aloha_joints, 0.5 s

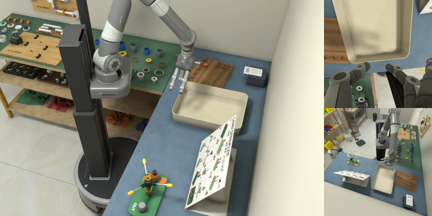R joints -42 18 -36 125 -1 48 103, 474 56 204, -1 -5 -100, -46 -89 5, 41, tips 0 -34 176, 30 125 157, 0 31 178, -30 125 157. Torso joints 828. Base. Camera 337 -1371 1413, 0 70 -71, 100 -1 0
[-0.731, 0.318, -0.625, 2.181, -0.016, 0.842, 1.802, 0.27, 0.000, -0.034, 0.176, 0.030, 0.125, 0.157, 0.000, 0.031, 0.178, -0.030, 0.125, 0.157, 0.828, 0.000, 0.000, 0.000]

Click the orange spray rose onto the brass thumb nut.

[-0.789, 0.547, -0.484, 1.891, 0.053, 0.932, 1.800, 0.27, 0.000, -0.034, 0.176, 0.030, 0.124, 0.158, 0.000, 0.031, 0.178, -0.030, 0.125, 0.157, 0.828, 0.000, 0.000, 0.000]
